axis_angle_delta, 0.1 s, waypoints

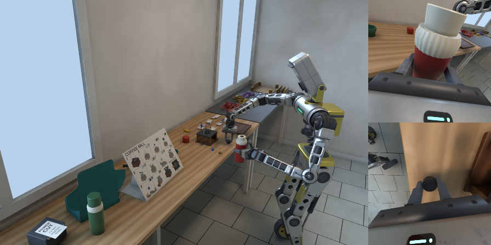R 500 -325 38, 0 0 -100, 97 -25 0, 35. L 463 -5 132, 45 -87 -21, -89 -46 0, 68. Base. Camera 780 1692 1010, 3 -92 -38, -100 -4 1

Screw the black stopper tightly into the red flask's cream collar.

right position: 0.0 0.4 1.5; gripper: 2.8
left position: 0.0 0.0 0.1; rotation: -0.73 -0.68 0.10 0.1; gripper: 5.9
base: 0.0 0.0 0.0
